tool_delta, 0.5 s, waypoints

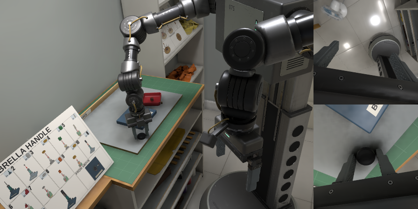R -157 875 1059, 0 100 0, 95 0 31, 45. L 130 521 488, 0 100 0, -38 0 93, 110. Base. Camera 902, -5 56 83, 100 10 0

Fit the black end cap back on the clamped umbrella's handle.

R500500484500500500480 L500500500 B500500500
